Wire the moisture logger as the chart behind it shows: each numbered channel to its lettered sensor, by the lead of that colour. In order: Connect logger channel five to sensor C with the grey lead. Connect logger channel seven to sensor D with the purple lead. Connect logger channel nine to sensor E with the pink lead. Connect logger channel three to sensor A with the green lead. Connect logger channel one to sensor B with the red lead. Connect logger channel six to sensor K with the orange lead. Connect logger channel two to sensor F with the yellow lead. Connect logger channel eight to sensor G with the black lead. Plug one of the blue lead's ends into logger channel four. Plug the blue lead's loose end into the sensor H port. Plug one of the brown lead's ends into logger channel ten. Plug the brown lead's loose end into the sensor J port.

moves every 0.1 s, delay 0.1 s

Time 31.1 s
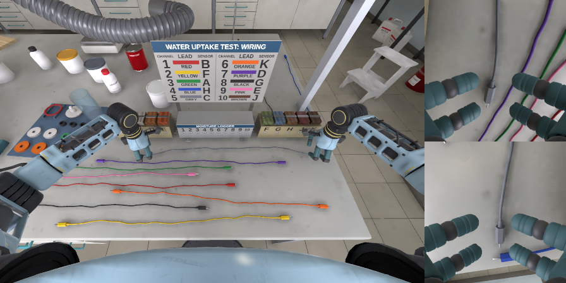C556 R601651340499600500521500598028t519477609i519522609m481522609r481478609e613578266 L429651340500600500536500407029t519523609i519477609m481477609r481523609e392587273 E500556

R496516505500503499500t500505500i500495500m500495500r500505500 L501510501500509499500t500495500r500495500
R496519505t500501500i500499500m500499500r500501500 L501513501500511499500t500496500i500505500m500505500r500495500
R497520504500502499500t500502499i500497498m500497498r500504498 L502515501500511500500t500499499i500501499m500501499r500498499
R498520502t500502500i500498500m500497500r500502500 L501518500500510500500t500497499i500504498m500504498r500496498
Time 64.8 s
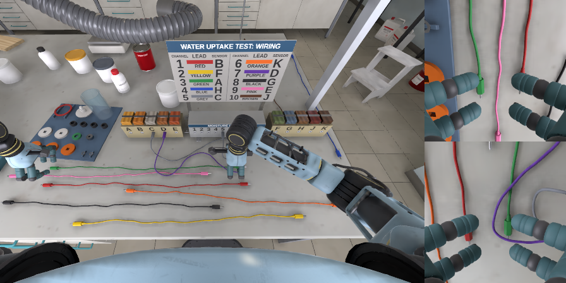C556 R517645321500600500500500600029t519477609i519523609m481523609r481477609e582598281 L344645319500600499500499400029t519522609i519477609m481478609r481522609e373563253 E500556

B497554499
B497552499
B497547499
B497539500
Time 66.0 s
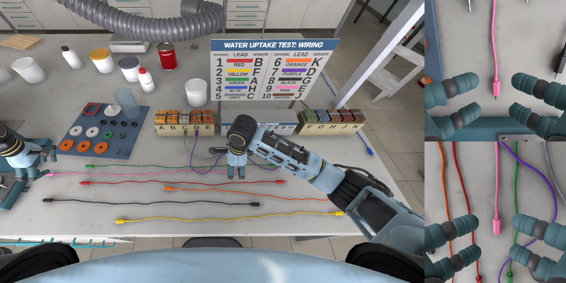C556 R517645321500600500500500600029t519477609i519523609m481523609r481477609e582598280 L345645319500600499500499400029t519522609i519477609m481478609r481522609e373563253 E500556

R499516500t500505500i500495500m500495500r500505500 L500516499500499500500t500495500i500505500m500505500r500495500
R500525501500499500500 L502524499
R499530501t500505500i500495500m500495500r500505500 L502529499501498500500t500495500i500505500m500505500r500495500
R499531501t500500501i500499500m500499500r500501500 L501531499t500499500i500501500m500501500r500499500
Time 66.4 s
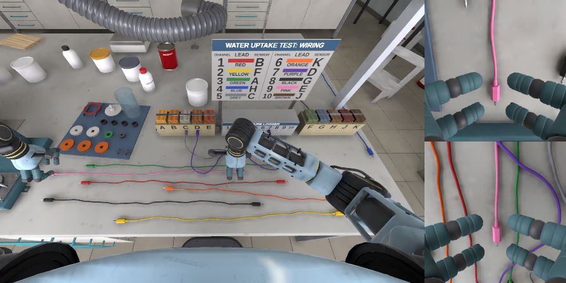C556 R517650321500600500499500600020t519482609i519519609m481519609r481481609e582599280 L345650319500600499501499400020t519518609i519481609m481481609r481518609e375565254 E500556

R498530500t500502499i500497498m500497498r500504498 L500530498t500498499i500503498m500503498r500497498
R499525499t500502500i500498500m500498500r500502500 L500526499t500499500i500502500m500502500r500498500
R500521499t500502499i500497499m500497499r500503499 L501522499t500498499i500503499m500503499r500497499
R501517499t500504498i500495497m500495497r500505497 L502516499t500497498i500505497m500505497r500495497
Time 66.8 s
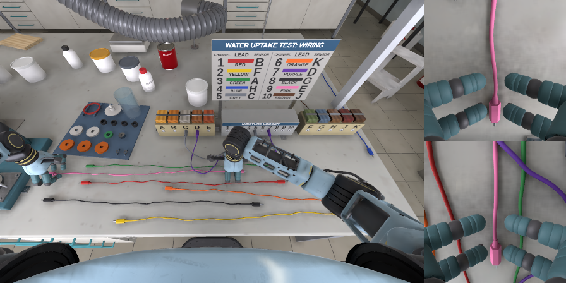C556 R516660322501600500499500600015t519484608i519516608m481516608r481484608e580601279 L345660319501600500502500400016t519516609i519484608m481484608r481516608e377571257 E500556

R501513499t500501500i500499500m500499500r500501500 L502512499t500500501i500499501m500500501r500501501
Rt500502499i500497498m500497498r500504498 Lt500499500i500502500m500502500r500498500
R501503499t500499501i500502502m500502502r500498502 L501504498t500501502i500499502m500498502r500502502
Rt500498502i500502502 Lt500502503i500498503m500498503r500502503
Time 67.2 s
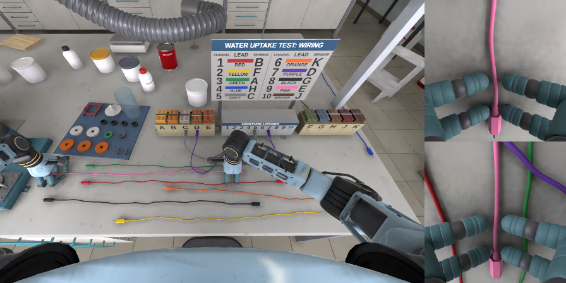C556 R516663322500600500499500600010t519487607i519513607m481513607r481487607e579602278 L344663319500600500502500400011t519513607i519486607m481487607r481513607e378574259 E500556

Rt500502503i500498503m500497503r500502503 Lt500497502i500503502
Ri500497502m500497502r500503502 Lm500498502r500502502
Rt500503502 Lt500496502
Rt500504501i500496501m500496501r500504501 Lt500496501i500504501
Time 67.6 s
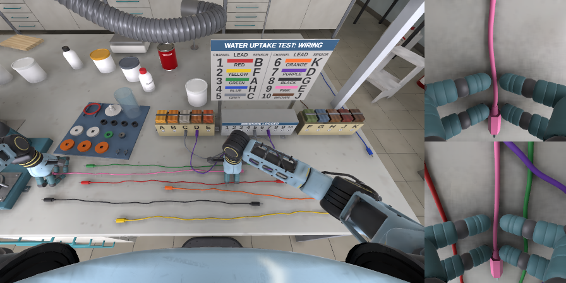C555 R516663322500600500499500600006t519489608i519511608m481511608r481489608e578602279 L344663319500600501502501400005t519511608i519489608m481486608r481513608e378574260 E500556

Rt500504501i500496501m500496501r500504501 L501505500t500496501i500504501
Rt500504501i500496501m500501501r500499501 Lt500496501
Rt500504501i500496501 Lt500496501i500504501
Rt500505500i500495500 Lt500500501i500500501m500500501r500500501
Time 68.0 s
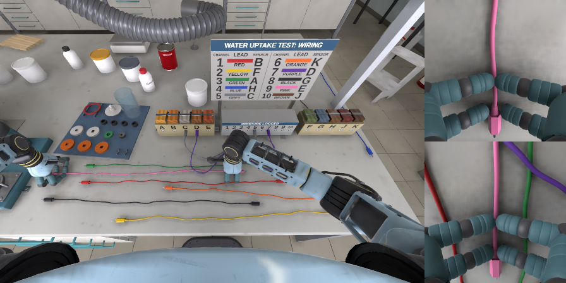C555 R516663322500600501499499600000t519493609i519508609m481510609r481491609e578602279 L344663319500600501502501400000t519506608i519491608m481486608r481513608e378574260 E500556

Rt500501499i500498499m500498499r500502499 Lt500499499i500504498m500504499r500496499
Rt500502498i500495497m500494497r500506497 Lt500497498i500507496m500507497r500493497
Rt500504496i500492494m500491494r500509494 Lt500496497i500508495m500508496r500493496
Rm500491495 Lt500497499i500506497m500505498r500496498
Lt500498500i500504499m500502500r500498500
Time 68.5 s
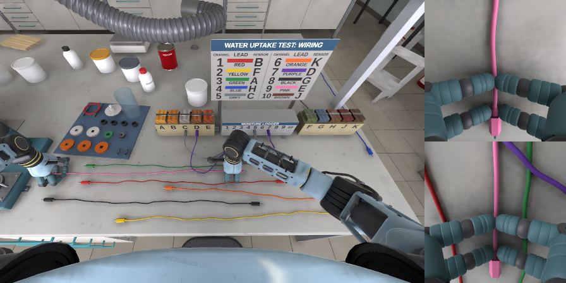C555 R516663322500600500499500600000t519494608i519507608m481509608r481492608e579602279 L344663319500600500502500400000t519506607i519493607m481489607r481511607e378574260 E500556

R500502499 L501503499t500498500i500504499m500502500r500498500
R500501499 L501502499
R500499499 L501500499t500497499i500505497m500503498r500496498
R500496499r500508496 L501497499
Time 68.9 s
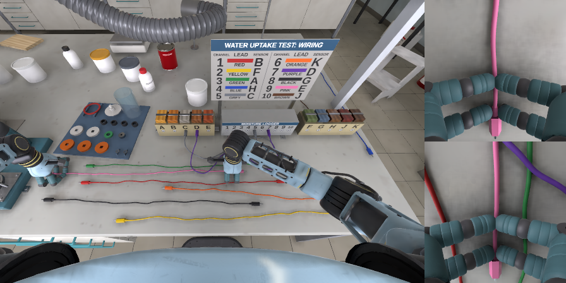C555 R516663322500600500499500600000t519494608i519507608m481508608r481492608e579602279 L344663319500600500502500400000t519506607i519493607m481489607r481510607e378574260 E500556

R500489499 L501490499t500496498i500507496m500504497r500495497
R499480499t500504498i500494496m500494496r500507496 L503481499
R496472499t500502499i500497498m500496498r500504498 L506472499t500496498i500506497m500503499r500497499
R493468498 L510466498t500497499i500504498m500501500r500500501
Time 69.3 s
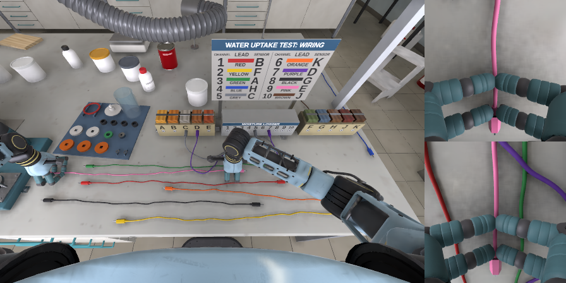C556 R516659321500600500499500600000t519494608i519507608m481508609r481492609e580602278 L345660318500600500502500400000t519506608i519493608m481490606r481509606e378572257 E500556

R492469498 L510468498
R493474499i500496498 L509473499r500499500
R495483499t500503498i500495497m500495496r500505496 L506483499t500496498i500506497m500502499r500498499
Rm500494496r500506496 Li500505497
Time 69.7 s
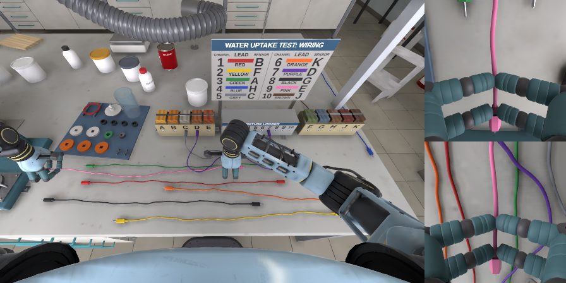C556 R513650322500600500499500600000t519494608i519508609m481509609r481492609e579600281 L347651319500600500502500400000t519506609i519492609m481490607r481509607e374565253 E500556

L503496499t500497499i500504498m500501500r500499500
hold
Lt500497498
L501499499i500505497
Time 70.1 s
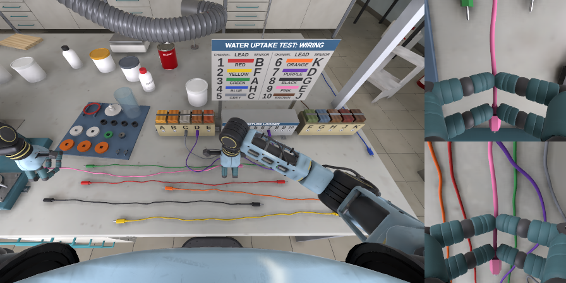C556 R513649321500600500499500600000t519494608i519507609m481509609r481492609e578600281 L348649319500600500502500400000t519506609i519492609m481490607r481509608e374564252 E500556

L502498499r500499499
L508493500500502500500
Rt500502499i500496498m500496497r500504497 L516485500500504501500
L527475500500508501500
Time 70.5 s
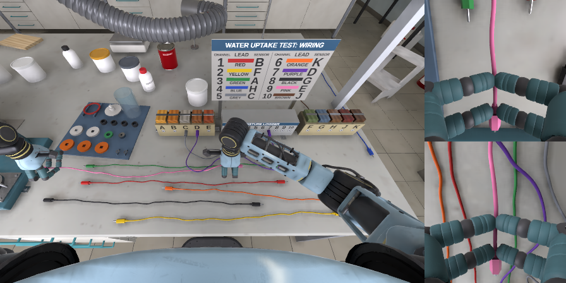C556 R513649321500600500499500600000t519494608i519507609m481509609r481492609e578600281 L349648319500600500501500400000t519506609i519492609m481490607r481509608e374564252 E500556

L537467501500511502500
Rt500503498i500495497m500495497r500505497 L544464501500513502500t500496498m500502499r500498499
Ri500494496m500494496r500506496 L549465502500515501500t500496497i500506496m500503498r500497498
L553469503500516501500t500495497i500507496m500504498
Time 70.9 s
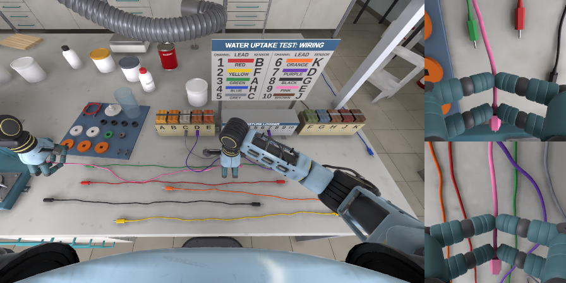C556 R513649321500600500499500600000t519494609i519507609m481509609r481492609e578600281 L360639320497600501490500401000t519506609i519492609m481490607r481509608e372557248 E500556

L556475504500517501500t500495496i500508495m500505497r500496497
R505497500500497500500 L559483505500518501500t500494496i500509494r500495497
R510495500500493499500i500496497m500496497r500504497 L560490505500518501500
R518491501500488499500 L561495506500518501500m500505497
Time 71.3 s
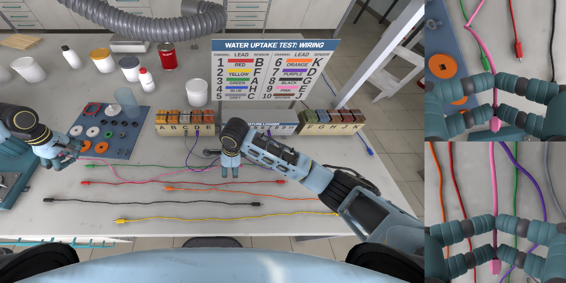C556 R514648322501600500496500600000t519494609i519507609m481509609r481492609e579600281 L380631321496600501469500405000t519505609i519493609m481491607r481509608e372555248 E500556

R523489501500483498500 L562498507501518501500t500495496i500508495m500504497r500496497
R527487502500481498500m500495497r500505497 L562499507501519501500t500496498i500506497m500502499r500498499
R529487502500479498500i500495496m500494496r500506496 L561500507501519501500t500497498i500505497m500501499r500499499e508522521
R530486502500479498500i500494496 L560500506501519501500
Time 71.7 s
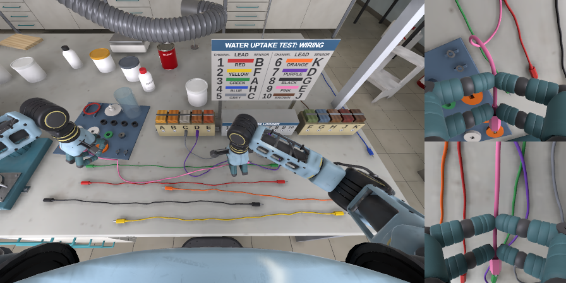C556 R520645322502600501480500598000t519494609i519507609m481509609r481492609e583597281 L397631324495600503453500412000t519506610i519493609m481491608r481509608e373560251 E500556

R530487503500479498500t500504497m500493495r500507495 L560500507501518501500
R530488503501479498500t500503498i500495497m500495497r500505497e524483499 L561500507501518501500
R530491504501479498500i500496497m500496497r500504497 L561500507501519501500
R531493505501479498500 L560500507501519500500
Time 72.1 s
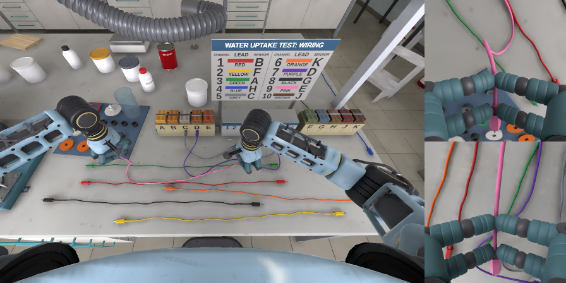C556 R529641324504600502457500590000t519494609i519507609m481509609r481492609e591593281 L415631326494600505436500423000t519506610i519493610m481490608r481509608e376567259 E500556

R531495506500479499500 L560500507501519500500
R531497507500479499500 L560500507501518500500
R531499508500479499500m500495497r500505497 L560500508501518500500
R531501508501479498500i500495496m500494496r500506496 L560500508501518500500
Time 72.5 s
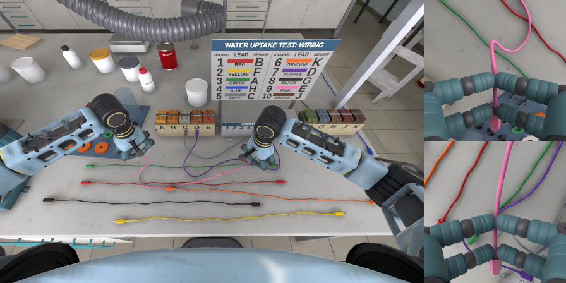C556 R539640326504600504437500578000t519494609i519507609m481509609r481492609e598588279 L434632329495600506421500438000t519506610i519493610m481490608r481509608e383576269 E500556

R531501509501479498500t500504498i500494496 L560500508500519499500
R531501509502479498500t500503498i500496497m500496497r500504497 L559500507500519499500
R531501509502479498500 L559500507500519500500e538509532
R531501509501479499500 L559500508501519500500t500496497m500502499r500498499
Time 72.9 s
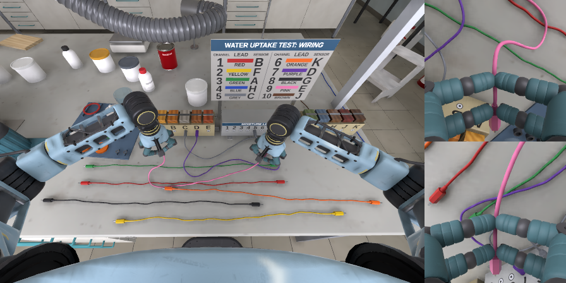C556 R549640329505600506421500561000t519494609i519507609m481509609r481492609e604584276 L453632332497600507410500456000t519506610i519493610m481490608r481509608e394582279 E500556

R531501509500479499500 L559500508501519500500i500506496m500503498r500497498
R531500509500479500500m500495497r500505497 L558500508501518499500t500495497i500507496m500504498
R531500510501479500500i500495496m500494496r500505496 L558500508501518499500t500495496i500508495m500504497r500496497
R531500509500479500500i500496497m500496497r500504497 L557500508501518499500t500494496i500509494m500505497r500495497
